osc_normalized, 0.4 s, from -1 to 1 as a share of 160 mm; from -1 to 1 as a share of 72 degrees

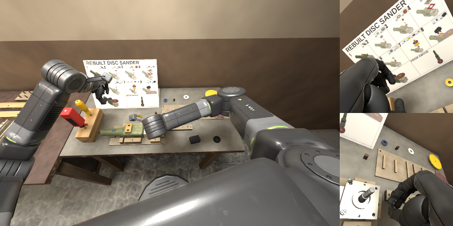R 360 -83 95, 0 1 -100, 78 -62 -1, 3, tips 14 37 125, 24 55 126, 7 55 125, -10 40 64, -21 39 58. L 517 140 235, 0 0 -100, -98 18 0, 17, tips 17 -24 106, 17 -69 107, 6 -44 74, -10 -40 66, -22 -40 59. Base. Head -17 53. Camera 65 -22 641, 56 -18 -81, -30 -95 0

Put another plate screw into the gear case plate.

[-0.019, 0.141, -0.020, -0.010, -0.004, -0.059, 1.00, 0.000, 0.000, 0.000, 0.000, 0.000, 0.000, 0.000, 0.000, 0.000, 0.000, 0.000, 0.000, 0.000, 0.000, 0.000, 0.002, 0.006, -0.001, 0.000, 0.000, 0.000, 0.64, 0.000, 0.000, 0.000, 0.000, 0.000, 0.000, 0.000, 0.000, 0.000, 0.000, 0.000, 0.000, 0.000, 0.000, 0.000, 0.000, 0.000, 0.000, 0.000, 0.000]
